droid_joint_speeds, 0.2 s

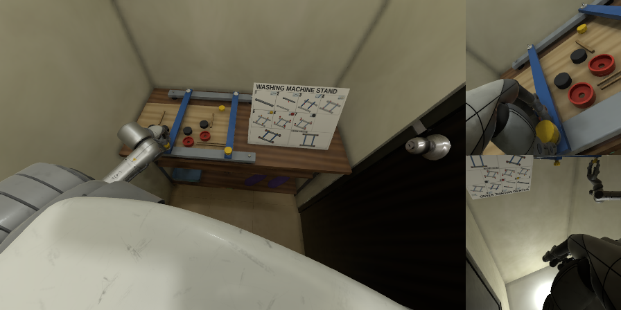R joints -58 13 -19 94 -10 101 -120, 78 -290 192, 44 -35 82, 51 85 9, 104, tips 9 -10 133, 25 112 135, 7 113 135, -11 113 131. L joints -20 40 -2 125 13 -70 44, 409 493 83, -1 2 -100, -92 -40 0, 28, tips 15 -29 134, 26 -72 135, 6 -73 135, -11 -44 68. Torso joints 855. Base. Camera 112 27 719, 49 20 -85, 38 -93 0

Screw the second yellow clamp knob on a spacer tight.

[0.00, 0.00, 0.00, 0.00, 0.00, 0.00, 0.00, 0.00, 0.000, 0.000, 0.000, 0.000, 0.000, 0.000, 0.000, 0.000, 0.000, 0.000, 0.000, 0.000, -0.23, 0.79, -0.02, -0.10, 1.20, 1.00, -1.19, 0.88, -0.004, 0.009, 0.009, 0.000, 0.000, 0.000, 0.000, 0.000, 0.000, 0.000, 0.000, -0.006, -0.001, 0.000, 0.000, 0.00]
